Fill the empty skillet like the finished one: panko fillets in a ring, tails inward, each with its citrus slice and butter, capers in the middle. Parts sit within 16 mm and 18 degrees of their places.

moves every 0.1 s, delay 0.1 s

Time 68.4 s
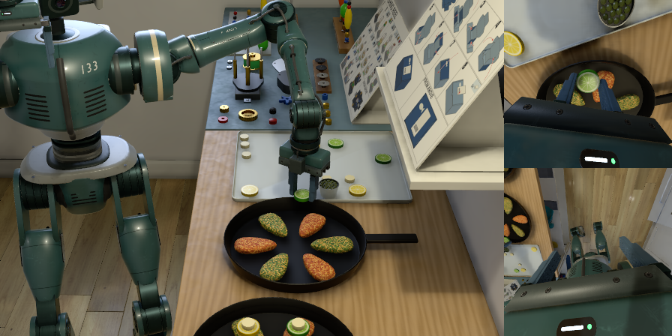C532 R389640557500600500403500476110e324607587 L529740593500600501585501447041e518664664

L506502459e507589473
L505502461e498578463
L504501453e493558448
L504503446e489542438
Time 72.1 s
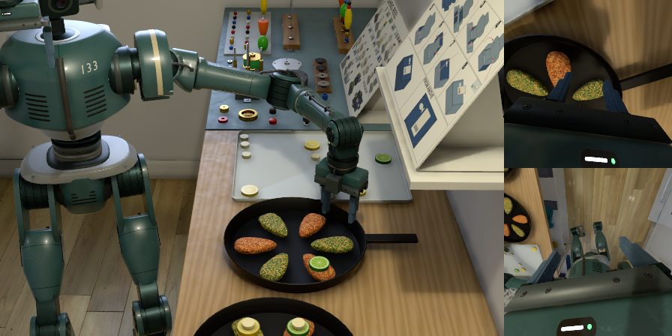C532 R389640557500600501403500476110e324607587 L550741585500600499581499442057e519690654

L518501546501502500500e500433532
L518501545501502500500e495432521
L519501546500502501500e491444515
L519502546
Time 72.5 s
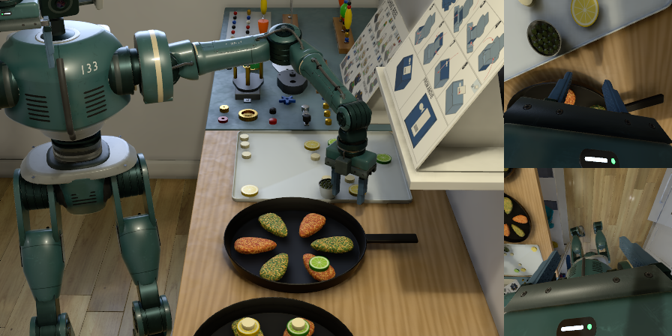C532 R389640557500600501403500476110e324607587 L557742604500600500579500439057e518664664

L519503546500501500500
L516506539500502500500
L512509531500502500500
L508510521500502500500
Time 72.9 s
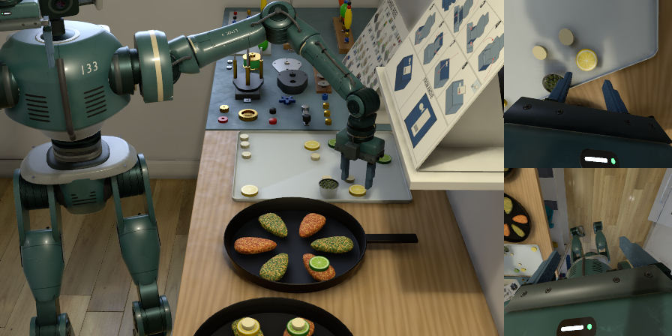C532 R389640557500600501403500476110e324607587 L564744621500600500578500438057e515657668

L505508512
L502504505
hold
hold
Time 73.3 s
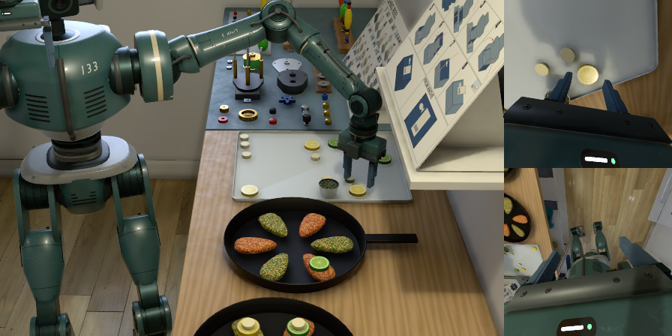C532 R389640557500600501403500476110e324607587 L565746624500600500577500437057e515657668

L500505500
L500511500
L500515500
L500515500500500500497
L500511500500500500496
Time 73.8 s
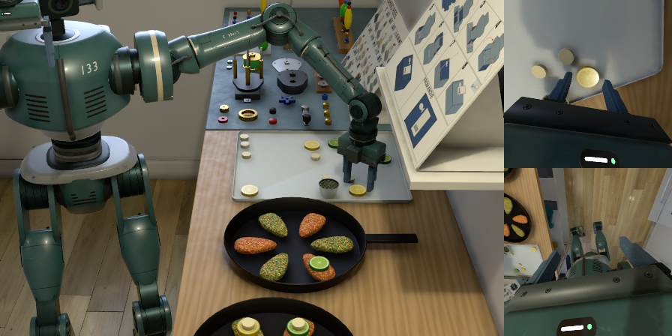C532 R389640557500600501403500476110e324607587 L565751624500600500577500437056e516660668

L500507500500500500497
L500503500
hold
hold
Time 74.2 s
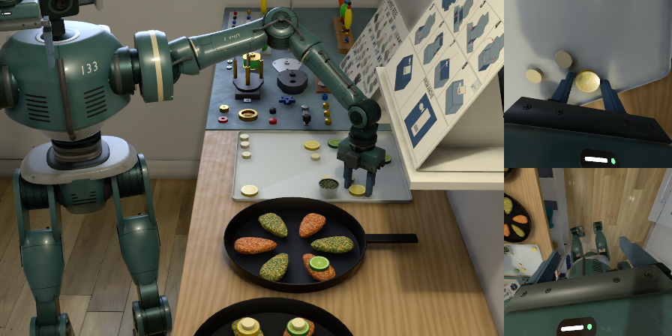C532 R389640557500600501403500476110e324607587 L565753624500600500577500437051e516661667

L500500500500500500497
L500500500500500500496
L500500500500500500497
hold
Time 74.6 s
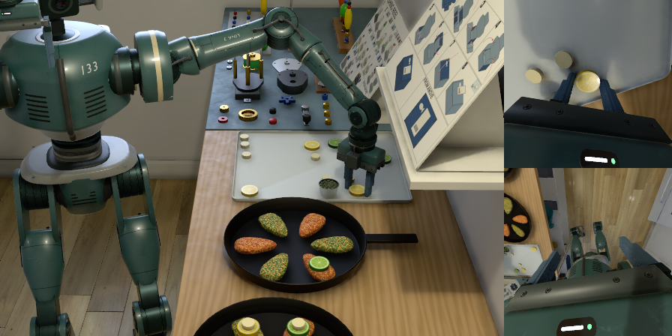C532 R389640557500600501403500476110e324607587 L565753624500600500577500437045e516661667

L500500500500500500497
hold
L500499500
L500495500500500500497
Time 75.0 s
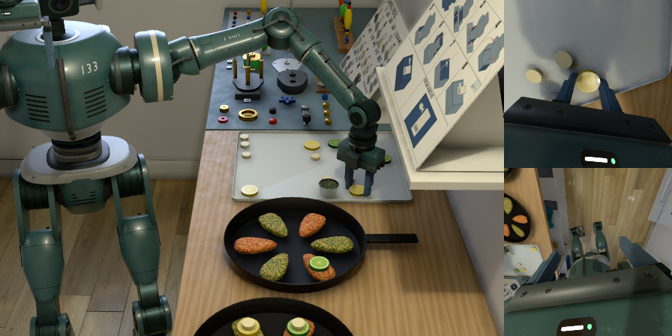C532 R389640557500600501403500476110e324607587 L565753624500600500577500437043e516661667

L499490500
L498483497500501500500
L495479493
L489477485500501500500
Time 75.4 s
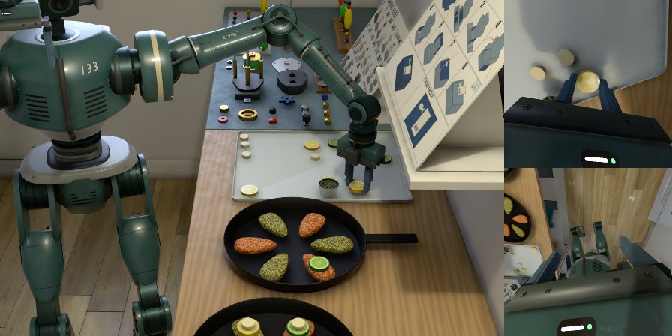C532 R389640557500600501403500476110e324607587 L564748623500600500577500436041e515658668

L483479476500502500500
L476486467
L472493461500502500500
L470497457
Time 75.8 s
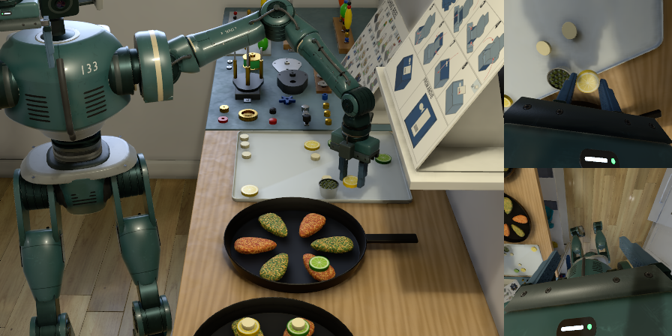C532 R389640557500600501403500476110e324607587 L556741612500600500576500435041e515657667

L470498457500502500500
L469499457500502500500
L469500458500502501500
L472501461e506577482
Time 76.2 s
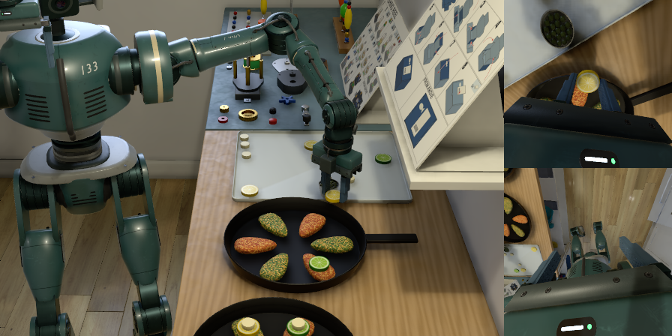C532 R389640557500600501403500476110e324607587 L544740594500600500573500432041e519672662

L475501463500501500500e500575474
L473500460
L470500458500502500500
L469502457500502500500
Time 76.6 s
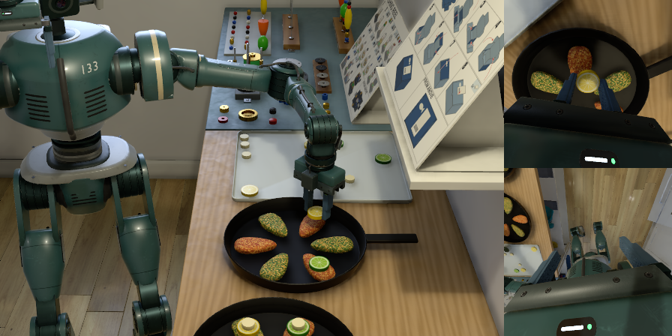C532 R389640557499600500403500476110e324607587 L532740577500600500572500431041e518698648

L470502457500502500500
L469503457500502500500e489513457
L469503457500503500500e489506458
L473504462
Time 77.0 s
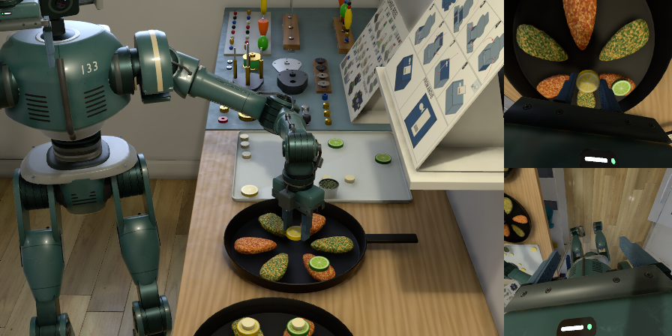C532 R389640557499600500403500476110e324607587 L519741559500600501570500429041e513705629

L478504468499502500500
L484504478
L490502487500501500500
L495501493500501500500
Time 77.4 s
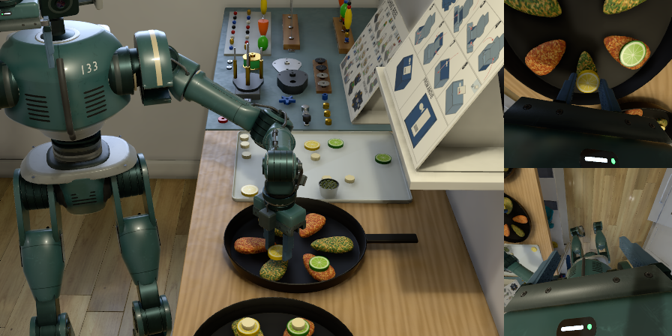C532 R389640557500600501403500476110e324607587 L511743547500600500569500427041e509707619

hold
hold
L500504500
L500507500
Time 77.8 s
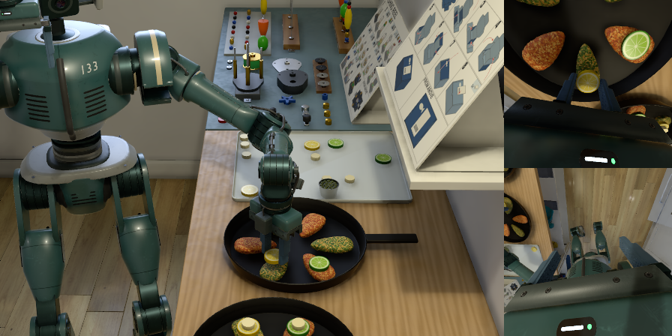C532 R389640557500600501403500476110e324607587 L510743546500600500568500427041e509707618

L500510500
L500511500
L500509500
L500505500500500500513
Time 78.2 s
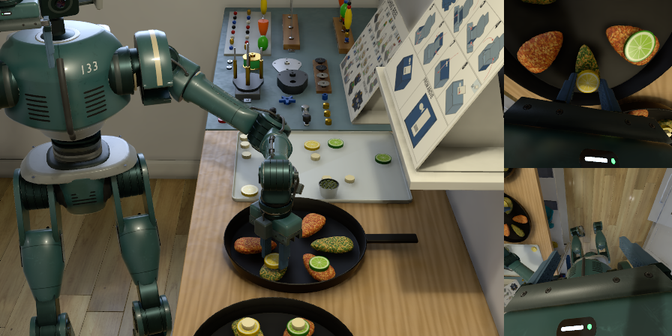C532 R389640557500600501403500476110e324607587 L510747546500600500568500427041e508709619

L500502500
hold
hold
hold
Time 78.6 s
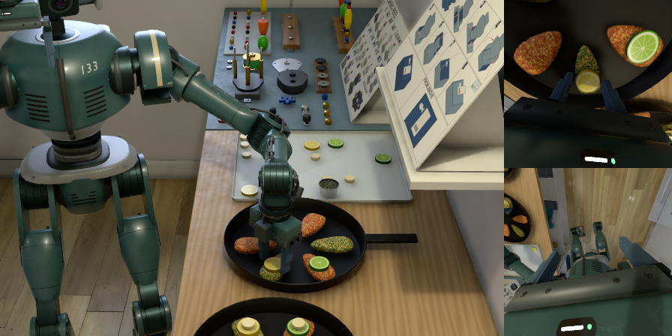C532 R389640557500600501403500476110e324607587 L510748546500600500568500427054e508709619

L500496500
L501491502
L505486507
L509485513500501500500
L515490522500502500500
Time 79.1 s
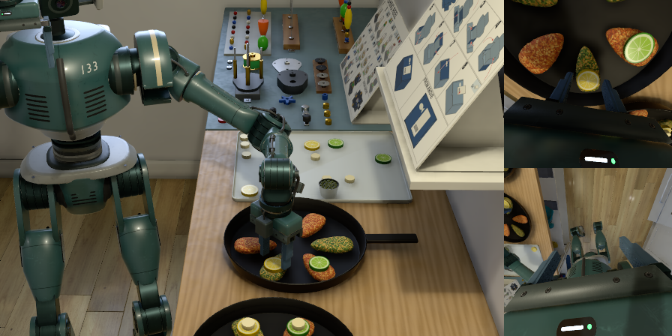C532 R389640557500600501403500476110e324607587 L511744548500600500568500427054e510707621

L521495531500503500500
L527498539500503500500
L530498544500503500503
L532498547500503500500e515474550
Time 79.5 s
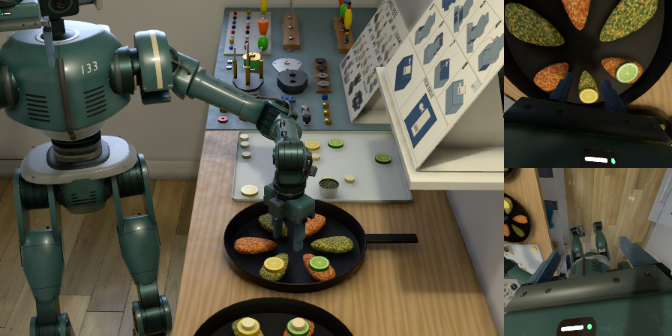C532 R389640557500600501403500476110e324607587 L521742561500600500565500424055e516703637

L532498548500503500500e513465550
L532498547
L532498547500502500500
L531498546500503500500
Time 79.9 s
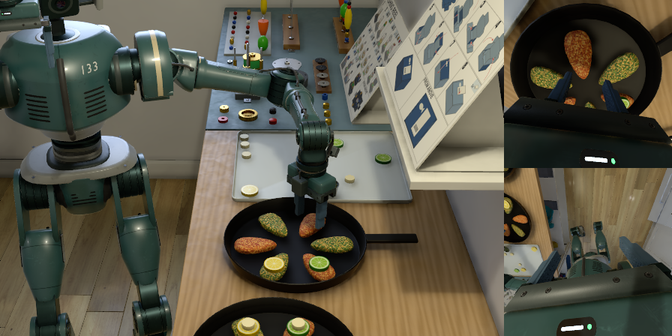C532 R389640557500600501403500476110e324607587 L534741582500600500562500422057e520684658

L531499545500503500500
L532500546500503500500
L533500547500502500500
L533502547500502500500
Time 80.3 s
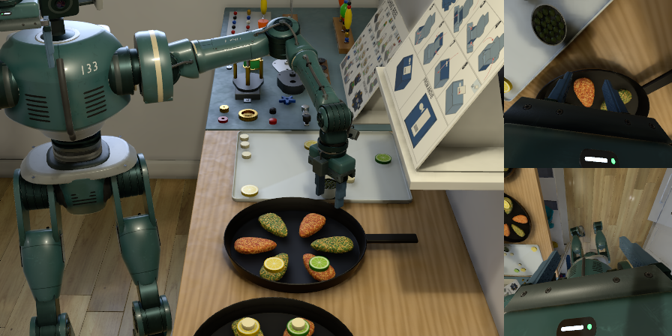C532 R389640557500600501403500476110e324607587 L547741601500600500558500419057e516660666

L532503547500503500500
L531504547500503500500
L531504546501503500500
L532505546501503500500
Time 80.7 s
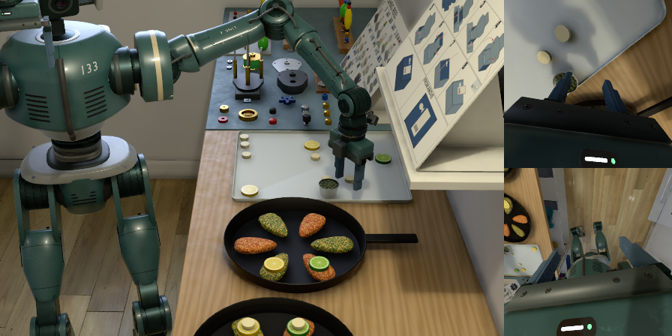C532 R389640557500600501403500476110e324607587 L561742621500600499556500417057e514655670

L532505546500503500500
L531505546500503500500
L531505546
L531505546501503499500
